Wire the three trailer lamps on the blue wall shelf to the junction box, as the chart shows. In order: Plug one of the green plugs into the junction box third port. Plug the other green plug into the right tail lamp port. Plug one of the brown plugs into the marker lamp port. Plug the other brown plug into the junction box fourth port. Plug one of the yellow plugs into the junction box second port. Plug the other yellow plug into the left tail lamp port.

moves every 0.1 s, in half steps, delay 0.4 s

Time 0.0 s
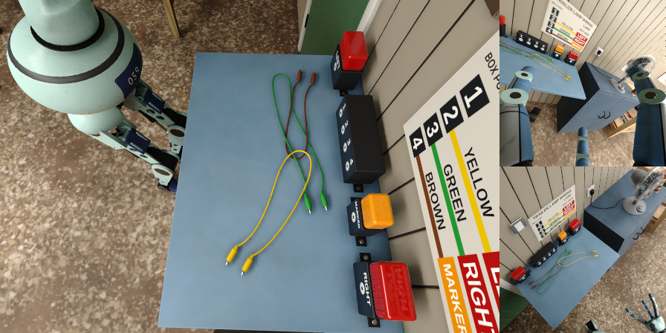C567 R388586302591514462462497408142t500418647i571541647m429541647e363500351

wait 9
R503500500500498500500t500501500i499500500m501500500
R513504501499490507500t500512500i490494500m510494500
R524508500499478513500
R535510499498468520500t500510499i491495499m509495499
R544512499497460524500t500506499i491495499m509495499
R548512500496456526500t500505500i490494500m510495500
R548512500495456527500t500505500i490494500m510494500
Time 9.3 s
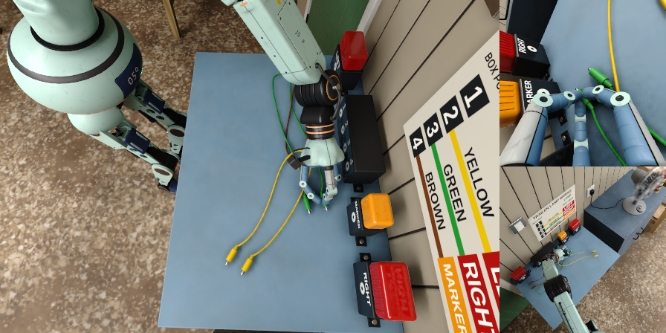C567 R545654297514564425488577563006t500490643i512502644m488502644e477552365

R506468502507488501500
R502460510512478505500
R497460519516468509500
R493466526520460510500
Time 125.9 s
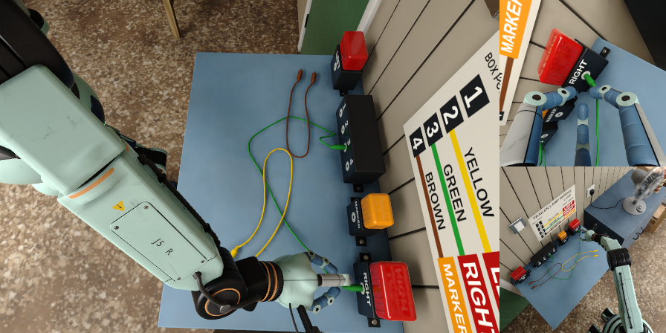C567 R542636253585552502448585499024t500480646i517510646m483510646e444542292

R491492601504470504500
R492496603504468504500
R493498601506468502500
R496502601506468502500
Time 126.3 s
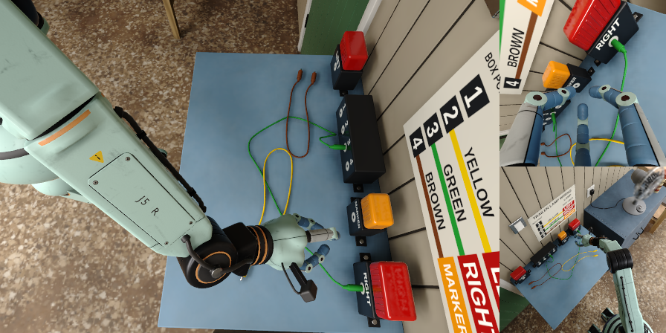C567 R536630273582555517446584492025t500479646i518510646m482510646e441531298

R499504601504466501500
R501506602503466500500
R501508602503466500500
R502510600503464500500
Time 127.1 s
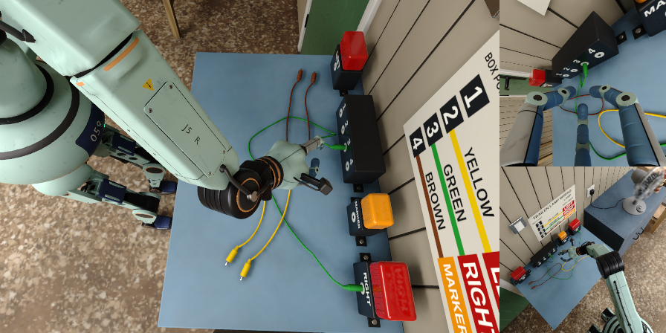C567 R534631318563555555453583471025t500479647i518510647m482510646e446528310

R510520597501464496500
R513524597500464494500
R514528595500466494500
R517532587501470493500
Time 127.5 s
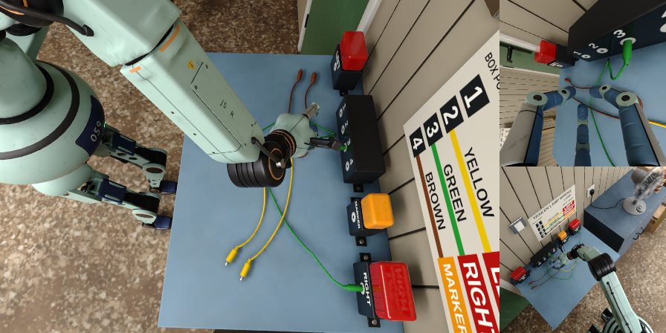C567 R535634340547553571463585462025t500479647i518510647m482510646e452533316

R519534575501474493500
R519534557501480493500
R517530539500488494500
R510518516
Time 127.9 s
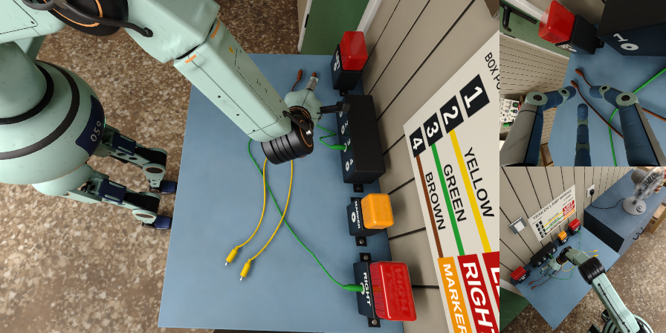C567 R537639362529551581478586453025t500479647i518510647m482510646e459542324

R503506505
R500500500
hold
hold
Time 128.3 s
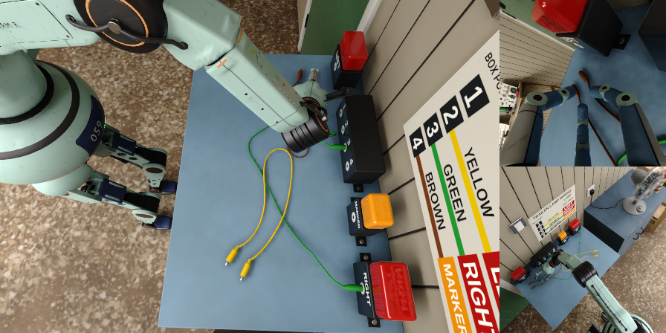C567 R540646373520550584488586451025t500479647i518510647m482510646e464554330

hold
R511508523500498500500t500502499i497499499m502499499
R520514547500496500500t500506498i493496497m507496497
R520520550500496500500t500502499i497499499m502499499
R517518539t500504499i495497498m505497498
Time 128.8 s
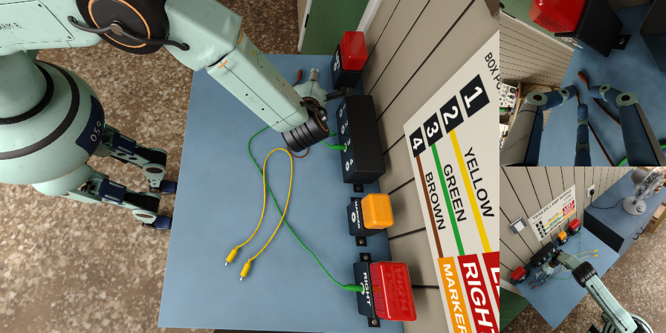C567 R540646373521550584488586451025t500479647i518510647m482510646e464555330

R510516525t500497502i504502502m497502502
R505514515501500499500
R502512507t500497501
R501510501
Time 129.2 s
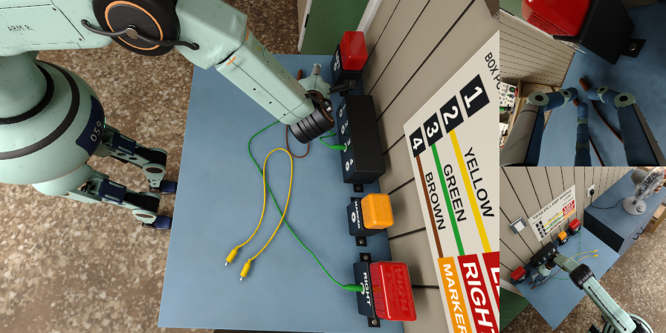C567 R543649381519550584489586451016t500483645i514508645m486508644e466560334

R500508500
Ri501503501m499504501
Ri501504501m498505502
Ri502505501m498506502
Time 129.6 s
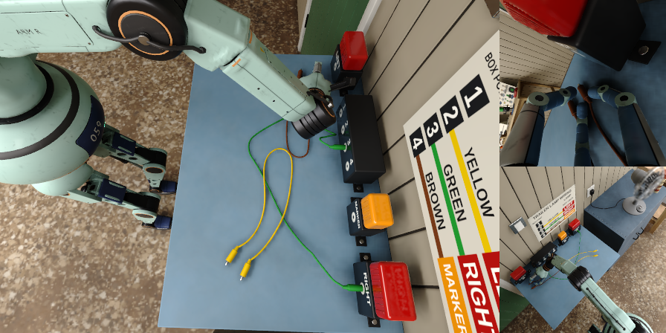C567 R545652384519550585489587451021t500481647i516508646m484508646e467564336

Rm498507502
R500504497i502506501
R498502496i500503501m500504501
R497502495t500504498i495499498m505500498
R498504496t500506498i492497497m508498497
R500504497t500507497i490496495m510497495
R501504499t500503499i495498498m505499498
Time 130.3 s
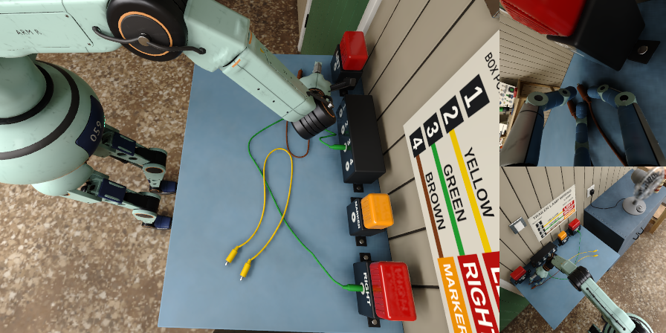C567 R545652384519550585489587451021t500480646i517508646m484507646e467564336

Rt500504499i495498498m505498498
R500504500t500500501i499500500m502501500
Rt500502500i496499499m505499499
R500504500t500501500i498500500m502501500
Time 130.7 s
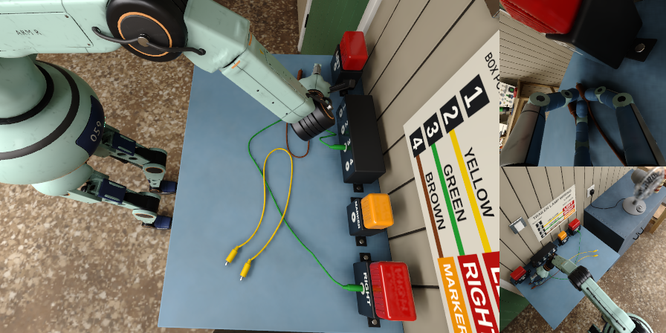C567 R544652384519550585489587451008t500486644i510505643m490505643e467564336

Rt500503499i495499499m505499499
R500506503t500503499i494499498m506499498
Rt500503499i493499498m507499498
Ri494500498m506500498
Rt500500501i497502500m503502500
